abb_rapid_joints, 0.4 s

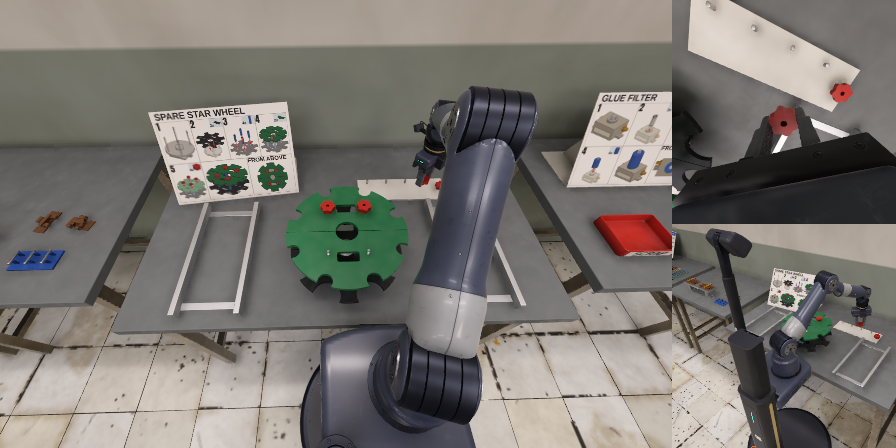R joints 16 55 59 0 65 -55, 615 -162 118, 0 0 -100, 63 -78 1, 34. Torso joints 539. Base. Head -3 54. Camera 14 149 735, 58 -3 -81, -5 -100 0
MoveAbsJ [16.3,55.2,59.0,-0.2,65.5,-55.3], vmax, fine, tool0;
g_MoveTo 33.8;
Set_torso [539.1];
Set_base [0.0,0.0,0.0];
Set_head [-3.0,54.5];

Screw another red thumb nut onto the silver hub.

MoveAbsJ [12.5,39.3,78.5,-0.3,61.8,-86.2], vmax, fine, tool0;
g_MoveTo 0.0;
